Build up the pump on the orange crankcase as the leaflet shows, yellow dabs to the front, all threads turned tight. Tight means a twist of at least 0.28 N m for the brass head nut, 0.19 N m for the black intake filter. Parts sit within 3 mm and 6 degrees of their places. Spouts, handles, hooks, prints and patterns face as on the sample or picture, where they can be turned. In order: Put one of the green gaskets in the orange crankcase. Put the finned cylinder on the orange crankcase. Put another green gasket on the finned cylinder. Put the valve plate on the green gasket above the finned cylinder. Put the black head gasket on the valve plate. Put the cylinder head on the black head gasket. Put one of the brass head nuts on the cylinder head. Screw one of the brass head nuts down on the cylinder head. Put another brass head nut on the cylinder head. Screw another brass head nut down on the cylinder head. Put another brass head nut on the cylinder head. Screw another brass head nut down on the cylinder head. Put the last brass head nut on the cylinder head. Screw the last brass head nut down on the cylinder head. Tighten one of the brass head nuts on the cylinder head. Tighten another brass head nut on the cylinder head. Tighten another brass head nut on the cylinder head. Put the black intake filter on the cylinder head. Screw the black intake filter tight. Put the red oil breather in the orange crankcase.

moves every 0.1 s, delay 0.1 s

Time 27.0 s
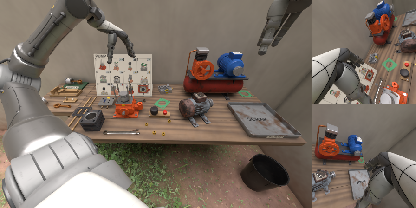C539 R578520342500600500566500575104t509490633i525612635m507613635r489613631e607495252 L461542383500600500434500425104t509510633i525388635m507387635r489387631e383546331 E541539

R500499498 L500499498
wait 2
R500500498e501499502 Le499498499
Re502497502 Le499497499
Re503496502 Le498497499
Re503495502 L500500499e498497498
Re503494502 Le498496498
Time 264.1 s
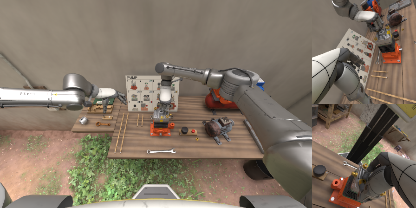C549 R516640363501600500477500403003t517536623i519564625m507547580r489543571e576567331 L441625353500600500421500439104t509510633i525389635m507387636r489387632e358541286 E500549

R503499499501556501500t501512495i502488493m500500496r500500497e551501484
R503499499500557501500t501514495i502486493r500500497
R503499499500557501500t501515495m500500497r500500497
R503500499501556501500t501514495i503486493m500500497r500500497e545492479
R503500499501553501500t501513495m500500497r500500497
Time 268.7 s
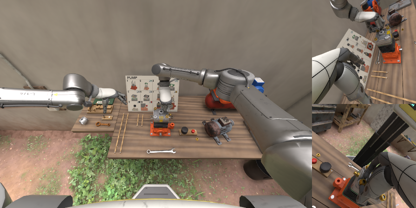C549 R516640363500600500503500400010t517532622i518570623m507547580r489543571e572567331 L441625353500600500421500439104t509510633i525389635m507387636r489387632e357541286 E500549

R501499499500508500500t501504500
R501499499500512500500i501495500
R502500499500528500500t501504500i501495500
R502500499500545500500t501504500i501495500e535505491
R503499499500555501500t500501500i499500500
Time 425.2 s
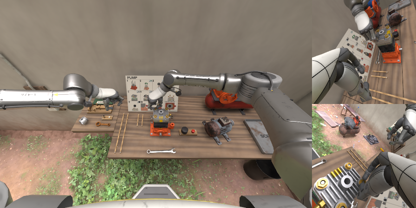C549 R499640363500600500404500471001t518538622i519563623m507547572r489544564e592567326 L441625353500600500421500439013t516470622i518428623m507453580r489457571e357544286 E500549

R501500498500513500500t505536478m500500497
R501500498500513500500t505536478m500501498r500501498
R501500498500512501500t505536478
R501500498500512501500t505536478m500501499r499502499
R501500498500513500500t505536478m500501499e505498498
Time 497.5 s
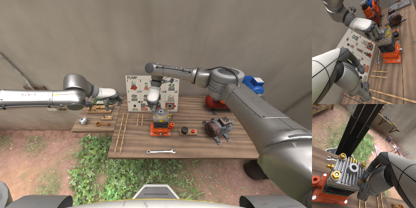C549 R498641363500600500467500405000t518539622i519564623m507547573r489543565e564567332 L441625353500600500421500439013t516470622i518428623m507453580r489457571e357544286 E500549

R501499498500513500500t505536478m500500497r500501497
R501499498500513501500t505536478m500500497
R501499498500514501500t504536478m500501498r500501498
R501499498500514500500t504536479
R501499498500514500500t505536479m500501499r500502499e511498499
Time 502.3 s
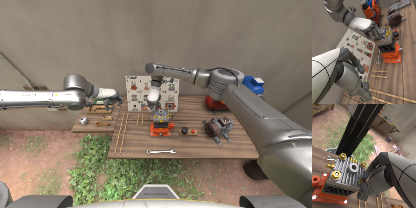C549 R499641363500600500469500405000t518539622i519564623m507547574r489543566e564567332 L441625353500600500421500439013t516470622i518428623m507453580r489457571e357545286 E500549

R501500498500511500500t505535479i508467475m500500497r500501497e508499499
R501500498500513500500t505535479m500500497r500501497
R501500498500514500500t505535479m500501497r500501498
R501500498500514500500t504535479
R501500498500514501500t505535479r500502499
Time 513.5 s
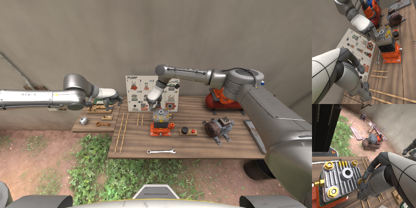C549 R498640364501600501426501433001t518539623i519564623m507549567r489546560e579566330 L441625353500600500421500439013t516470622i518428623m507453580r489457571e357545286 E500549

R503501497500515501500t504535478
R503501496500515500500t504535478e513497497
R503501496500514500500t504535478
R503501495499514500500t504535478
R503501495499511500500t504535478i508467476
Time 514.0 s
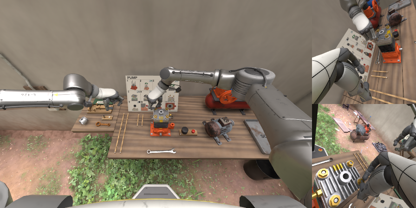C549 R498640364500600501412500453001t518539623i519563623m507549567r489546560e586565328 L441625353500600500421500439013t516470622i518428623m507453580r489457571e357544285 E500549

R503501494500506500500t504535478
Rt504535478
Rt504535478
Rt504535478
Rt502519491i504482490
Rt500499500i500499500
Ri500501500
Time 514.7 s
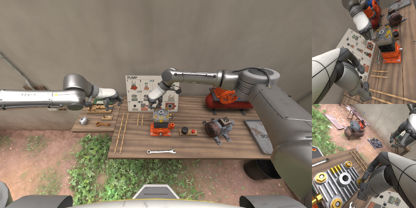C549 R498640364500600501408500460001t518539623i519563623m507549567r489546560e589564327 L441625353500600500421500439013t516470622i518428623m507453580r489457571e357544285 E500549

R503502495
R502501497500498500500t500499500i500502500
R501499499500495500500
R501499500500486500500t499495500i499505500m500500501r500500501
R501500499500473500500t499494499i499506500m500499506r500498505
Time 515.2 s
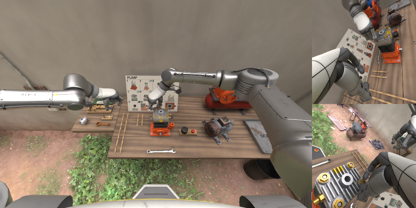C549 R499640364500600501411500455005t517536623i519566623m507549567r489546560e588565328 L441625353500600500421500439013t516470622i518428623m507453580r489457571e357544286 E500549

R501500499499472500500i499506500r500497507e467505508
R500499498499484500500t500498500i500502501m500500506r500498507
R500499499500495499500i500499500m500500506r500500505
Ri500498500m500500506r500500504
Rm500499504
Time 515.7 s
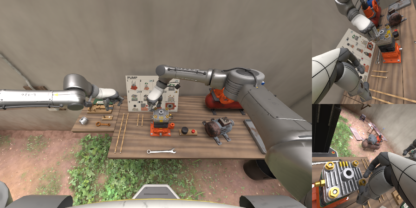C549 R499640363500600500428500431012t516531622i518571623m507548577r489544569e579566330 L441625353500600500421500439013t516470622i518428623m507453580r489457571e357545286 E500549

R502499499500497500500t500504500i500497501m500500503
R501499499500489500500t501505500i501496501
R501499498500483500500t501505500i501495500
R500499498500481500500t501506500i501494500
R500499499500482500500t501505500i500494500
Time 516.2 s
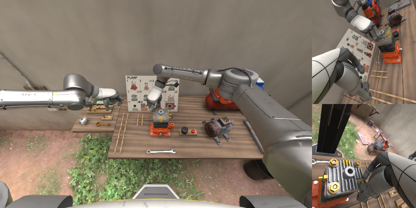C549 R499641363500600500440500420005t517536623i519566624m507547581r489543571e575567331 L441625353500600500421500439013t516470622i518428623m507453580r489457571e357545286 E500549

R500499499501482500500t501506498i501493497m500500499
R501499499501481500500t502520491i504480488m500500497r500501498
R501500498500481499500t504532482i507470477m500500496r500500497e475497502
R501500499500485499500t505535479i508468474r500500497
Rt505537479i508467475m500500497r500500497
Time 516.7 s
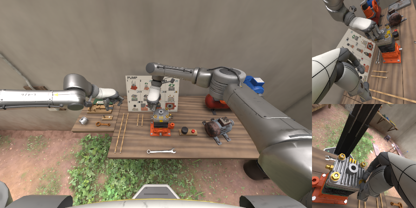C549 R499640363500600500469500405001t518538622i519563623m507548577r489544569e565567332 L441625353500600500421500439013t516470622i518428623m507453580r489457571e357544286 E500549

Rt505536479m500500497r500500497
R501500498500501500500t504535479i508466474m500500497r500500497
R501500497500503500500t504535479m500500497r500500497
R501500497500507500500t504535479m500500497r500501497
R501500498500511500500t504535479m500500497r500501497
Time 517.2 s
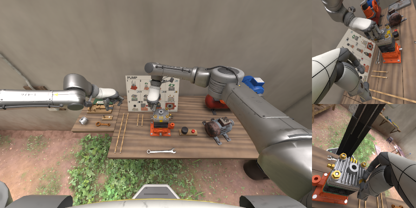C549 R499640363501600501469501405000t518540622i519564623m507548573r489544564e563566332 L441625353500600500421500439013t516470622i518428623m507453580r489457571e357544286 E500549

R501500498500513501500t505535479m500500497
R501500498500513501500t504535479m500500497r500501498
R501500498500514500500t504535478m500501498
R501500498500515500500t504535479m500501498r500501499
R501500498500515501500t504535479r499501499
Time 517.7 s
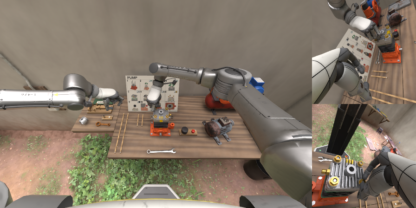C549 R499640363501600501449501414001t518539622i520564623m507548568r489545561e570567332 L441625353500600500421500439013t516470622i518428623m507453580r489457571e357544286 E500549

R501501498500515501500t505535478e513500498
R502501498500515500500t505536478
R502501498500515500500t505536478
R502501498500515500500t505536478
R502501497500515501500t505536478
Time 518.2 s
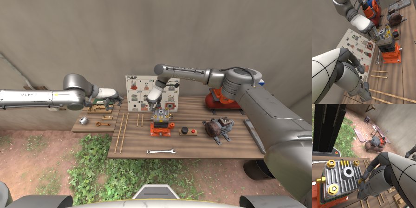C549 R499640364501600501430501428001t518539623i520564623m507549567r488546560e577566331 L441625353500600500421500439013t516470622i518428623m507453580r489457571e357544286 E500549

R503501497500515501500t505536478i507466475
R503501497500515500500t505536477
R503501496499515500500t505536477
R503502496499515500500t505536477e511498497
R503502496500515500500t505536477
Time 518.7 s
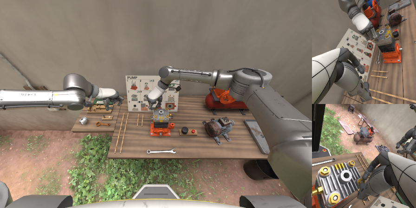C549 R499640364500600500415500447001t518539623i519564623m507549567r488546560e584565329 L441625353500600500421500439013t516470622i518428623m507453580r489457571e357544285 E500549

R503501495500512500500t505536477
Rt505536478i508467476
Rt505536478
Rt505535478
Rt505535478
Rt502520491i504481490
Rt500501500i500499500
Rt500499500i500501500
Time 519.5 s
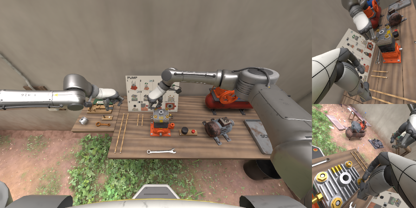C549 R499640364500600501409501458000t518540623i519563623m507549567r488546560e588564327 L441626353500600500421500439013t516470622i518428623m507453580r489457571e357545285 E500549

hold
R502502497500498500500t500499500i500502500
R501500499500495500500t500499500
R500499499500486500500t499495500i499505500m500500501r500500501
R500500499500473500500t499492499i499507500m500499506r500498505
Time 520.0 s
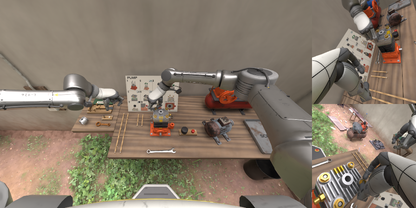C549 R499640364500600500410501455004t517537623i519566623m507549567r488546560e587565328 L441625353500600500421500439013t516470622i518428623m507453580r489457571e356545286 E500549

R500500499500472500500t499494499r501497507
R500499499500484500500t500498499i500501500m499500506r501497507
Ri500498500m499500506r501499506
Rt500501500m500500506r500500504
Rm500500502
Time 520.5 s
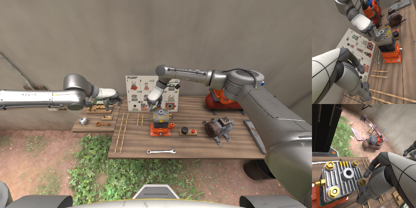C549 R499641363500600500428500430012t517531622i518571623m507548575r489543569e579567330 L441626353500600500421500439013t516470622i518428623m507453580r489457571e357545286 E500549

Rm500500502
R501499499500499500500t500501500m500500502r500500501
R501499499500493500500t501504500i501496500e487499504
R501499499500487500500m500500501
R500499499500483500500t501504500i501496500
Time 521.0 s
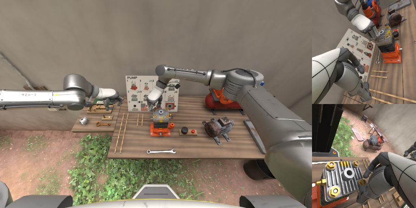C549 R499640363500600500431500428009t517533622i518570623m507547580r489543571e578566330 L441625353500600500421500439013t516470622i518428623m507453580r489457571e357545286 E500549

R500500498500482500500t501504500i500496500
R501500499500483499500t501504500i500496500
R501499499500483499500t500499500i500496500
R501499498500483500500t500506498i501494497r500500499
R501500498500484500500t502520492i504480489m500500497r500500497
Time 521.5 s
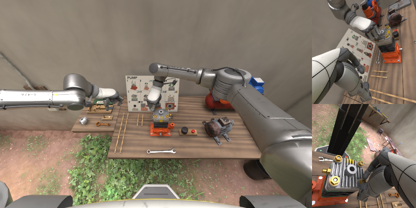C549 R499640363500600500456500410003t517537622i519565624m507547580r489543571e568567332 L441625353500600500421500439013t516470622i518428623m507453580r489457571e357545286 E500549

R501500499500490500500t504532483i507471479
Rt505535480i508469477m500500496r500500497
Rt505536479i508468476m500500497r500500497
R501500498500502500500t505536480m500500497r500500497
R501500498500505500500t505535480m500500497r500500497e501497500
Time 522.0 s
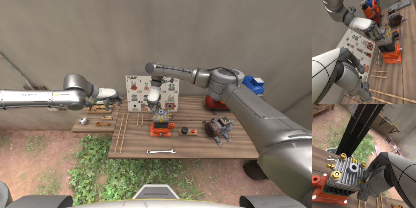C549 R499640363500600500469500405001t518539622i519564623m507547576r489543567e564567332 L441625353500600500421500439013t516470622i518428623m507453580r489457571e357545286 E500549

R501500498500509500500t505535480m500500497r500501497
R501500498500512500500t505535479m500500497r500501497
R501500498500513500500t505535479m500500497r500501497
R501500499500514500500t504535479m500500497
R501500499500514500500t504535479m500501497r500501498
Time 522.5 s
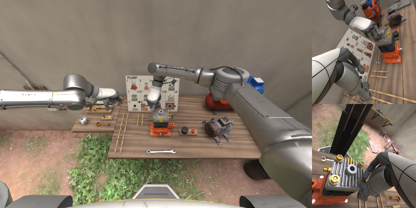C549 R499640363501600500455500411000t518539622i519564623m507547571r489544563e568566332 L441625353500600500421500439013t516470622i518428623m507453580r489457571e357544286 E500549

R501500499500515500500t505535479
R501500499500515501500t505536479r500502499
R502501498500515501500t505536479
R502501498500515500500t505536479
R502501498500515500500t505536478e512499498
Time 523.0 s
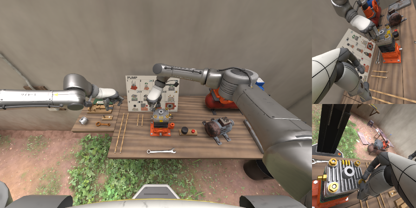C549 R498640364500600500436500423001t518539622i519564623m507548568r489546560e575567331 L441625353500600500421500439013t516470622i518428623m507453580r489457571e357544286 E500549

R502501498500515500500t505536478
R503501497500515501500t505536478
R503501497500515500500t505536478
R503501497500514500500t505536477i508468477
R503501496500514500500t505536477
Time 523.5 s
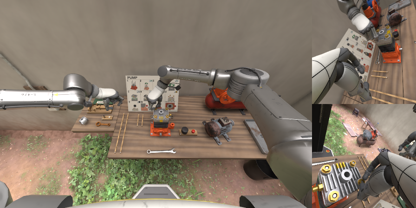C549 R498640364500600500419501442001t518539623i519564622m507548568r489547560e583565329 L441625353500600500421500439013t516470622i518428623m507453580r489457571e357544285 E500549

R503501496500514501500t505536477
R503501495500514500500t505536478e511497497
R503501495500509500500t505536478e507497498
Rt505535478
Rt505535478
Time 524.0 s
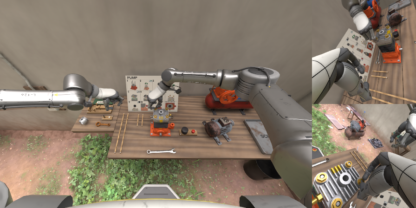C549 R498640364500600501408501460000t518539623i519563623m507548568r489547560e588563327 L441625353500600500421500439013t516470622i518428623m507453580r489457571e357544285 E500549

Rt505535478
Rt503528484i505475484
Rt501510496i502490496
Rt500499500i500501500
hold
Rt500499500i500502500
Rt500499500
R501500499t500497500i500503500
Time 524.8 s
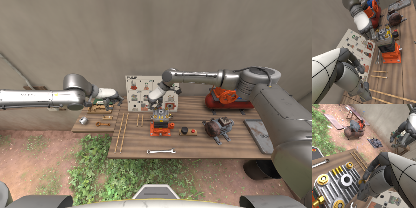C549 R499640363500600501408500461003t517538623i519565623m507548568r489547560e589563328 L441625353500600500421500439013t516470622i518428623m507453580r489457571e357544286 E500549

R501492500500499500500t499491499i499507500m500499504r500499503
R502484499500495500500t498491500i498509501m500499507r500499506
R505479495500486500500t499495500i499505501m500498508r500499506
R509481490500476500500i500501500m500500507r500499506
R515486486500469500500i500498500m500500505r500498505e489496504
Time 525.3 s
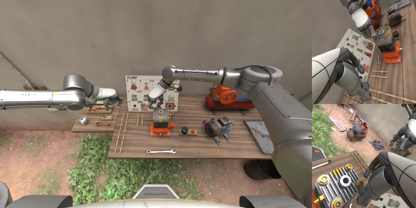C549 R499635363500600501412500453015t516529622i517574623m507547575r489545566e588562328 L441625353500600500421500439013t516470622i518428623m507453580r489457571e357544286 E500549

R520491483499466500500t500501500e489497504
R522496481499465499500m500500502r500499502e490499503
R523500479499464499500e490500503
R522503479500464499500r500500501
R522506481500465499500
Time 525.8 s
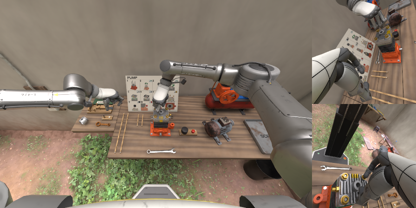C549 R508632355500600501452500412013t516530622i518572623m507547580r489543571e586560329 L441625353500600500421500439013t516470622i518428623m507453580r489457571e357545286 E500549

R518511484499467499500
R514515487499472499500
R508517493500481499500
R504516497500491499500
R501510498
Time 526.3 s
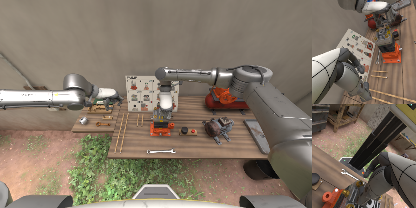C549 R516638348500600500501500400013t516530622i518572623m507547580r489543571e582563330 L441625353500600500421500439013t516470622i518428623m507453580r489457571e357544286 E500549

R501503498500499500500
hold
R501499499
Rt500502500i500498500
Rt501505500i501495500
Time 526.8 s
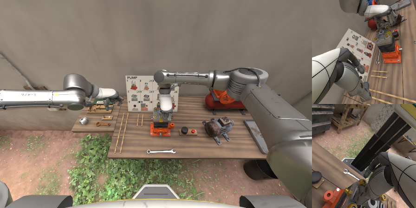C549 R516640348500600500504500400013t516530622i518572623m507547580r489543571e581565330 L441625353500600500421500439013t516470622i518428623m507453580r489457571e357545286 E500549

Rt501505500
Rt501505500i501495500
Rt501505500i500495500
R501499499500501501500t501505500i500495500
R501499499500502501500t501502500i499500500
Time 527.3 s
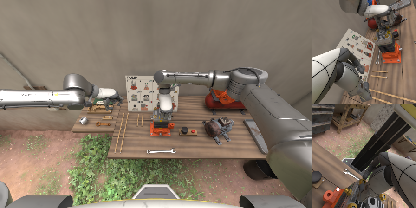C549 R516640348500600500504500400003t517537623i519565624m507547580r489543571e581565330 L441625353500600500421500439013t516470622i518428623m507453580r489457571e357545286 E500549

R501499499500506500500t501514494i502487493m500500498r500500498e501498500
R501500499500510500500t503527486i506474483m500500497r500500497
R501499499500514500500t505536479i508467475m500500496r500500497
R502499499500516500500t505535480m500500496r500500497
R502499499500518500500t505536480r500500497
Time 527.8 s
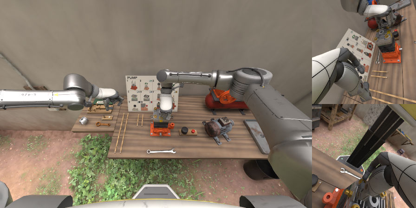C549 R516641348500600500488500401000t518539622i519564623m507547576r489543568e584565329 L441625353500600500421500439013t516470622i518428623m507453580r489457571e357545286 E500549

R502499498500518500500t505535479m500500497r500500497
R502499498500519501500t505535479i508467475m500500497r500500497
R502500498500519501500t505535479m500500497r500501497e515498495
R502499498500518500500t505535479m500500497r500501497
R501499498500518500500t505535479m500500497r500501497
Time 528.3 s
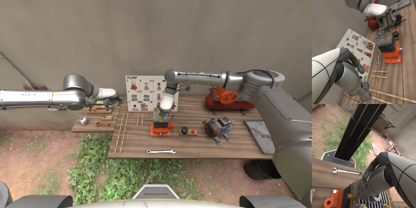C549 R516640348500600500456500410000t518539622i519564623m507547572r489544563e592565326 L441625353500600500421500439013t516470622i518428623m507453580r489457571e357544286 E500549

R501499498500518500500t505535479m500501497r500501498
R501499498500519501500t504535479
R501499498500519501500t505535479m500501499r500502499
R501499498500518500500t504535479m500501499
R501499498500518500500t504535479
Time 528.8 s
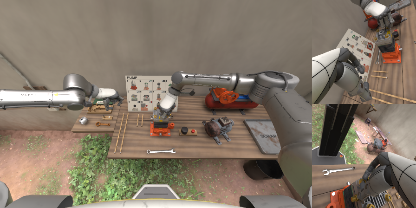C549 R516640348500600500430500429000t518539622i519564623m507548568r489546561e600565323 L441625353500600500421500439013t516470622i518428623m507453580r489457571e356544286 E500549

R501499498500518500500t504535479
R501499497500519501500t504535479
R501499497500519501500t504535479e513497493
R501499497500518501500t504535479
R501500498500518500500t504535479
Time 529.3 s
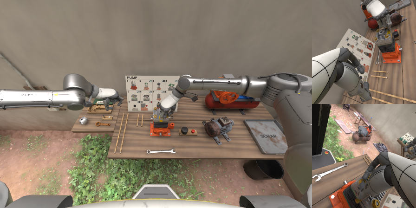C549 R516640348500600500411500455001t518539622i519564623m507549568r489547560e607564319 L441625353500600500421500439013t516470622i518428623m507453580r489457571e356544285 E500549

R501500498500518500500t504535479
R501500498500517500500t504535479
R500499497500511500500t504535479
Rt504535479
Rt504535479
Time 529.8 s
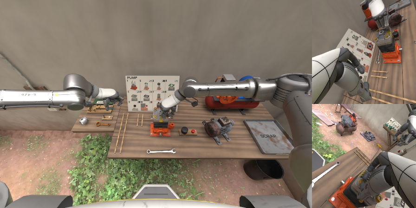C549 R516641348500600500402500479001t518539622i519564623m507549568r489547560e612562316 L441625353500600500421500439013t516470622i518428623m507453580r489457571e356545286 E500549

Rt504535479
Rt503528486i506473483
Rt501510496i502490495
Rt500499500i500501500
R501500498
R501500498500499500500t500499500i500502500
R501497499500496500500i500501500e495497504
R500495499501491500500t500498500i500503500
